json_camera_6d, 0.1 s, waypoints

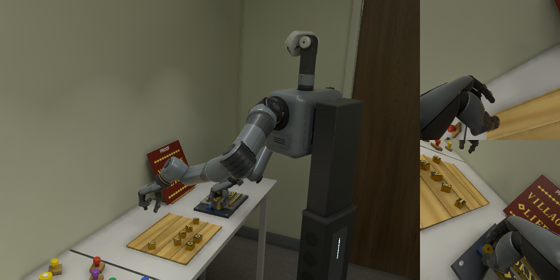R 41 308 1786, -3 96 27, -98 -8 16, 16, tips 15 30 123, 25 63 124, 6 61 124, -13 40 61. L -242 275 1530, -5 96 28, 97 11 -19, 16, tips 16 -24 123, 25 -68 125, 6 -44 75, -13 -40 66. Base. Camera 1613, 2 -96 -27
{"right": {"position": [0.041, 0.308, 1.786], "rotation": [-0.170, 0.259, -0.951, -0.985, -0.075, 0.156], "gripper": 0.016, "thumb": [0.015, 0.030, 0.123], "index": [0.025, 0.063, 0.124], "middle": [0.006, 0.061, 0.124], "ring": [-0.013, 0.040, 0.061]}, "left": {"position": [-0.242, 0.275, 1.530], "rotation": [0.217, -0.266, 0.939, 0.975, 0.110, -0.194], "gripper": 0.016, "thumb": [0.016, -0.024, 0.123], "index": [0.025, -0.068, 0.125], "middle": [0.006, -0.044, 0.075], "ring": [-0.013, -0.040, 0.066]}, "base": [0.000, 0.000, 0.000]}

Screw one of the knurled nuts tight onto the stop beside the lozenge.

{"right": {"position": [0.040, 0.308, 1.784], "rotation": [-0.440, 0.235, -0.867, -0.898, -0.151, 0.414], "gripper": 0.002, "thumb": [0.018, 0.040, 0.120], "index": [0.025, 0.059, 0.123], "middle": [0.006, 0.058, 0.122], "ring": [-0.013, 0.040, 0.060]}, "left": {"position": [-0.242, 0.275, 1.530], "rotation": [0.217, -0.267, 0.939, 0.975, 0.110, -0.194], "gripper": 0.016, "thumb": [0.016, -0.024, 0.123], "index": [0.025, -0.069, 0.125], "middle": [0.006, -0.044, 0.074], "ring": [-0.013, -0.040, 0.066]}, "base": [0.000, 0.000, 0.001]}
